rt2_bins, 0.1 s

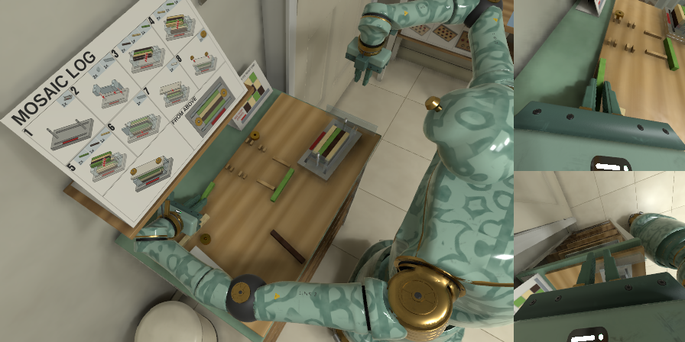R 446 -331 142, 0 -1 -100, -100 10 0, 16. L 675 214 38, 6 -83 -56, -100 -7 0, 12. Base. Camera 248 451 972, 32 -38 -87, -84 -54 -7

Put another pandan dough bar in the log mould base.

0 128 128 128 128 128 128 218 128 128 128 128 128 128 229 128 128 128
